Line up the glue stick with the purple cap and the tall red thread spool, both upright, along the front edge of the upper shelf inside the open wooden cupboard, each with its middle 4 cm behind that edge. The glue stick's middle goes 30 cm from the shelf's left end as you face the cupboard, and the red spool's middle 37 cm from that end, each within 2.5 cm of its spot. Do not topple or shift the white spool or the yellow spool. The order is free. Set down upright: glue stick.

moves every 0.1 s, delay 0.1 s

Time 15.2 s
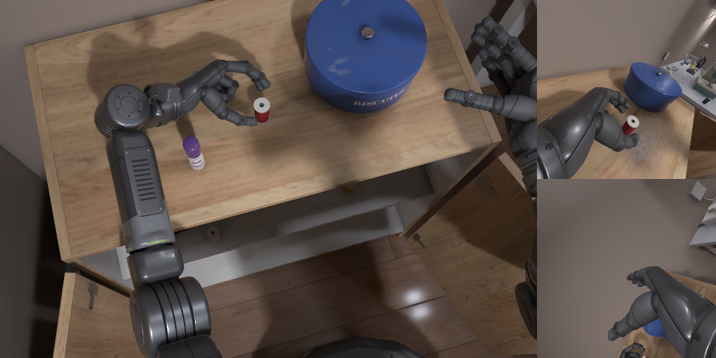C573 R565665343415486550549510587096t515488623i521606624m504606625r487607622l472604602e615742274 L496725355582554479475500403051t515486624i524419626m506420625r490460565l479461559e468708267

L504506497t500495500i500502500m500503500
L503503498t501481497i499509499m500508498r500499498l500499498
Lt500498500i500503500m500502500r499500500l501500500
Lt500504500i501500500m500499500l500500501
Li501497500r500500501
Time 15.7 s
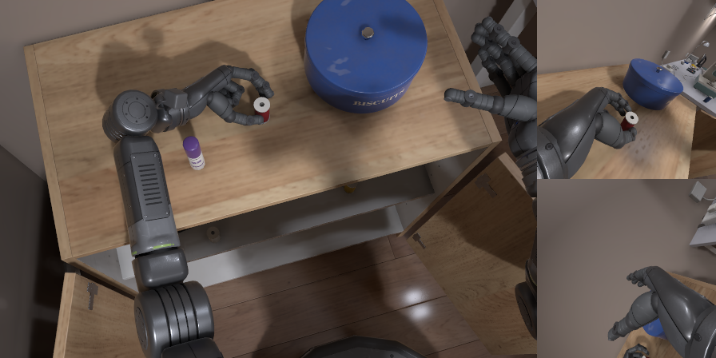C573 R565665343415486550549510587096t515488623i521606624m504606625r487607622l472604602e615742274 L498727355582554479475500403038t515478624i524426625m506426625r490460566l479461559e468710266

Li500498500
Lt500496500i500505500m500505500
Li500505500m500505500
Lt500495500i500505500m500505500
Lt500496500i500505500m500505500
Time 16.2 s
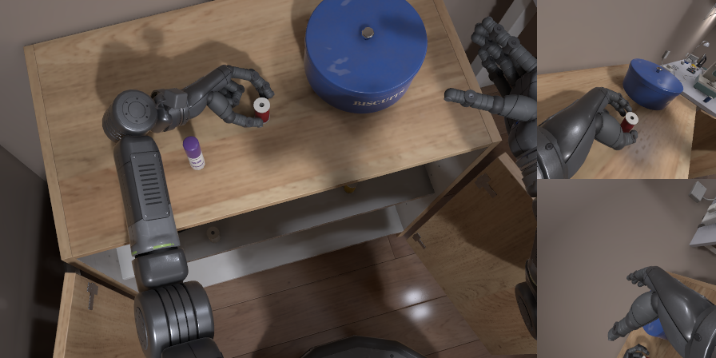C573 R565665343415486550549510587096t515488623i521606624m504606625r487607622l472604602e615742274 L498727355582554479475500403034t515477624i524429625m506429625r490460566l479461560e468710266

Lt500497500i500505500
Lt500497500i500505500m500505500
Lt500497500i500505500m500505500
Lt500496500i500505500m500505500
Lt499499500i500505500m500505500
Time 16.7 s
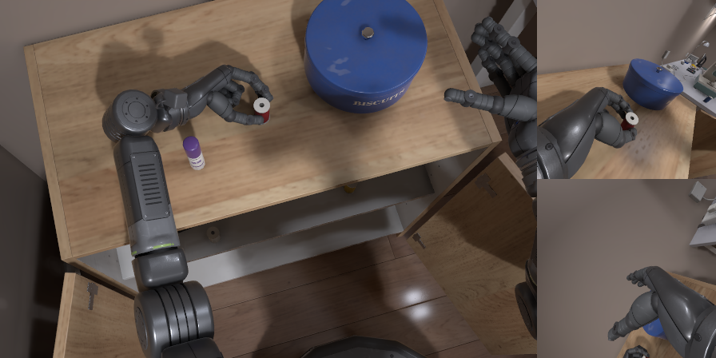C573 R565665343415486550549510587096t515488623i521606624m504606625r487607622l472604602e615742274 L498727355582554479475500403023t516474624i524436626m506436625r490460566l479461560e468710266

Li500501500m500501500
Lt500493499i499502499m500502499r500500499l500500499
Lt501487497i499504498m500504498r500500497l501500497
Lt501484496i499506498m499506497
Lt501486496i499507498r500500497l501500497
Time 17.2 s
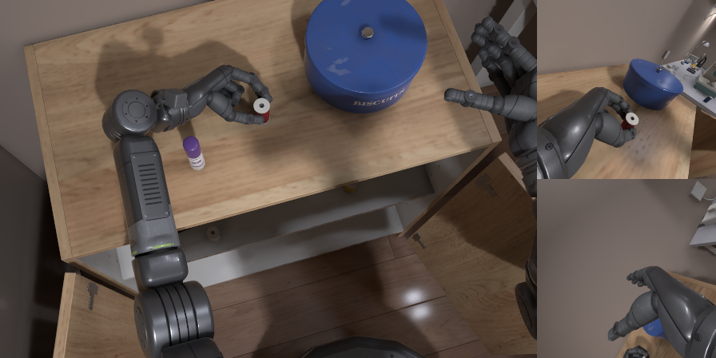C573 R565665343415486550549510587096t515488623i521606624m504606625r487607622l472604602e615742274 L497727355582554479475500403021t516473624i524437625m507437625r490460564l479461558e468710266

L500497499t501485496i499508498m499508497r500500497l501500498
L500493499r500500497l500500498
L500487499r500500497l500500498
L500484499
L500485499m500507498r500499497l500499498
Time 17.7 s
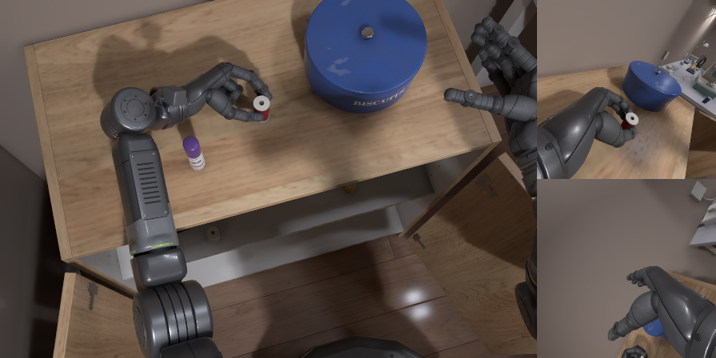C573 R565665343415486550549510587096t515488623i521606624m504606625r487607622l472604602e615742274 L497723355582554479475500403020t516473624i524438625m506437625r490460560l479460554e468709267

L500488499
L501492499
L501495499m500507497r499499498l500499498
hold
hold
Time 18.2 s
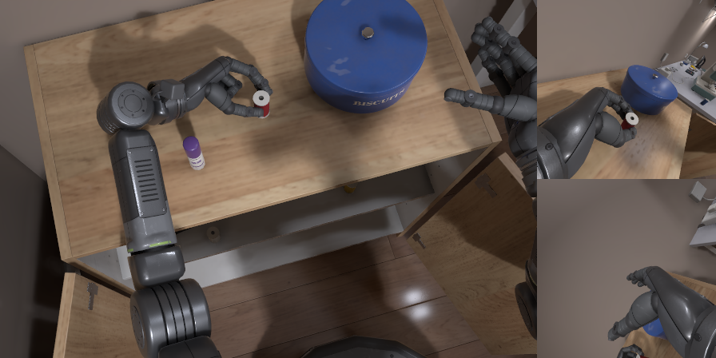C573 R565665343415486550549510587096t515488623i521606624m504606625r487607622l472604602e615742274 L497720355582554479475500403020t516473624i524438625m506437625r490458556l478459552e467708267

Lr500498499
L501498498
L503494496
L505488493500499500500
L510480487501498500500
L514475480501496500500
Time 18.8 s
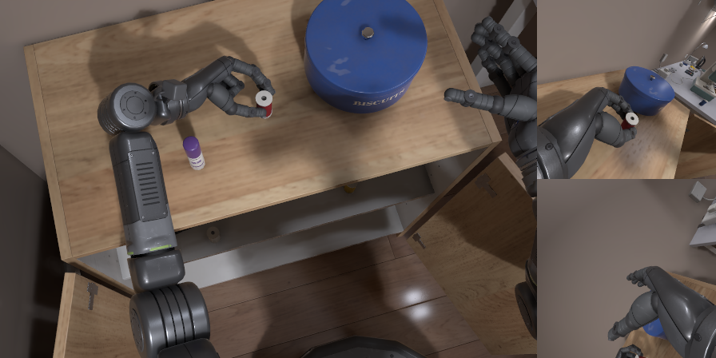C573 R565665343415486550549510587096t515488623i521606624m504606625r487607622l472604602e615742274 L500716352582554480476500403020t516473624i524438625m506437625r490457556l478459551e466711264

L517473470500494501500
L517476461499491501500
L517486452499488500500
L515496446499485500500
L513508444499483500500
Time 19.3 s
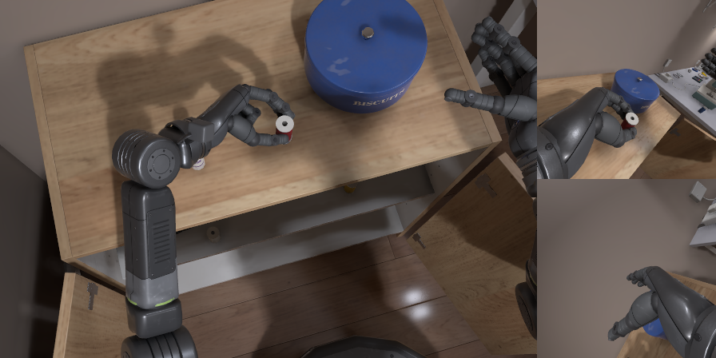C573 R565665343414486550549510587096t515488623i521606624m504606625r487607622l472604602e616742274 L507707335583555493492499400020t516473624i524438625m506437625r490457556l478459551e462723252

R500499499 L510516446499483499500
L508525448499483499500
L507529452499483499500
L507535456498482499500
L507540460498482500500
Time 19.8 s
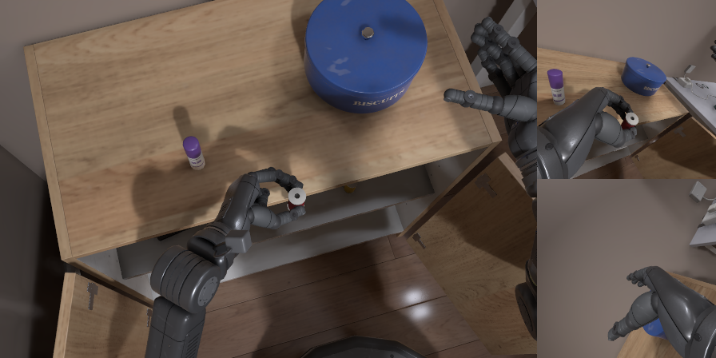C573 R565665343414486550549510587096t515488623i521606624m504606625r487607622l472604602e615742274 L511721308581555521527497404020t516473624i524438625m506437625r490457556l478459551e462743214

L507545469499482500500
L507549479500483500500
L507554490501486500500
L506554501502489501500
L503555511502492501500
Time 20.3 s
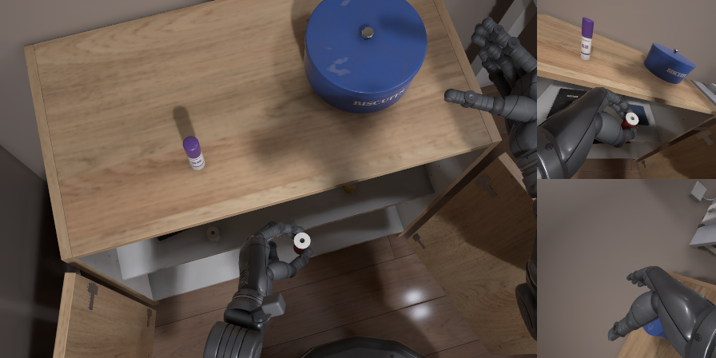C573 R565665343414486550549510587096t515488623i521606624m504606625r487607622l472604602e615742274 L514743300573554541550497414020t516473624i524438625m506437625r490457556l478459551e477749190

L500553517503495501500
L496550522503498501500
L492548525503499501500
L489547528502499501500
L488547528501498501500
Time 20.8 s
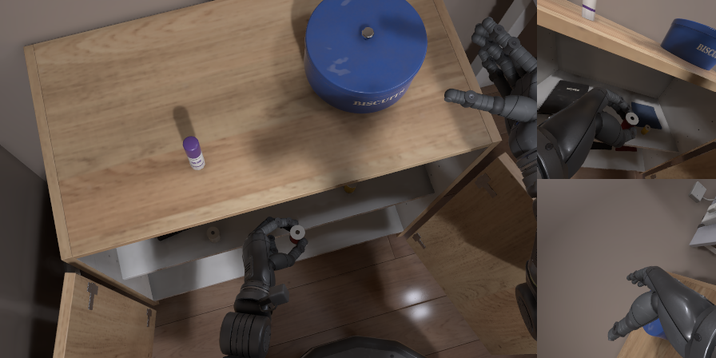C573 R565665343415486550549510587096t515488623i521606624m504606625r487607622l472604602e615742274 L513770311570553548556502417020t516473624i524438625m506437625r490457556l478459551e484751188

L490546527
L492546526500498500500
L493544523
L496542521499499500500
L497538518498499500500
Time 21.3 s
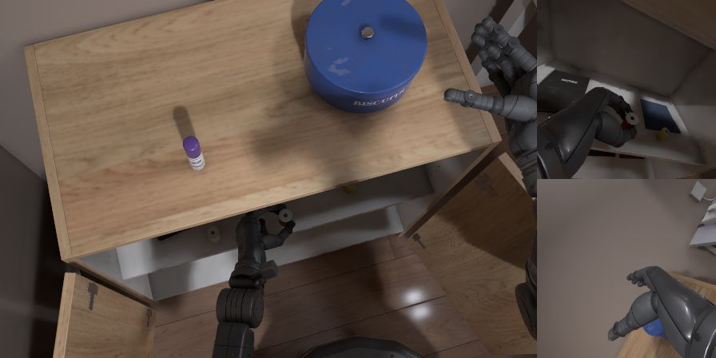C573 R565665343415486550549510587096t515488623i521606624m504606625r487607622l472604602e615742274 L508793324569553550557503418020t516473624i524438625m506437625r490457556l478459551e479751203

L499532515
L500526511
L500521509499500500500
L499515506
L499510504
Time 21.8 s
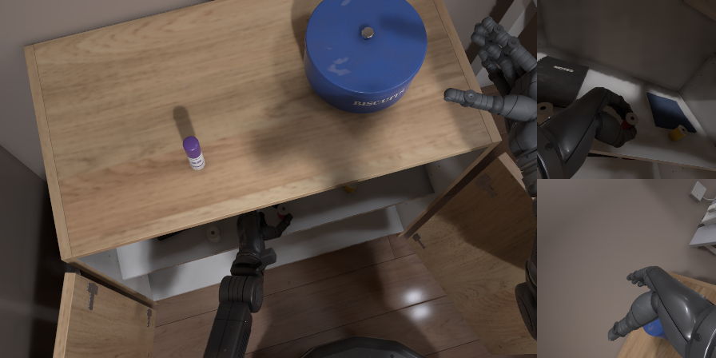C573 R565665343415486550549510587096t515488623i521606624m504606625r487607622l472604602e615742274 L508809331569553549558500418020t516473624i524438625m506437625r490457556l478459551e475747221

L500505501
hold
hold
hold
L500501500
L500503500
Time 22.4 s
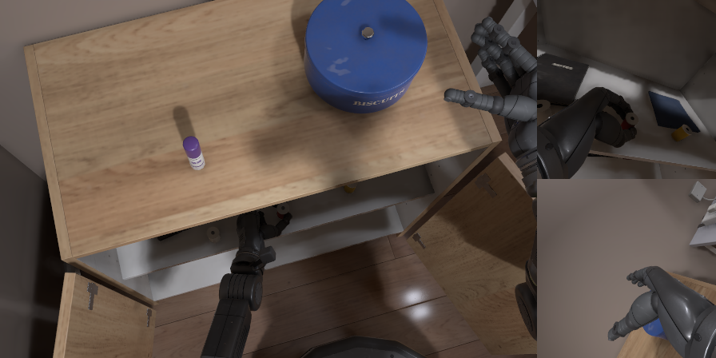C573 R565665343415486550549510587096t515488623i521606624m504606625r487607622l472604602e615742274 L508810332569554549558500418020t516473624i524438625m506437625r490457556l478459551e475747223

L500504500
L501504499
L500505499
L500505500
L500505500
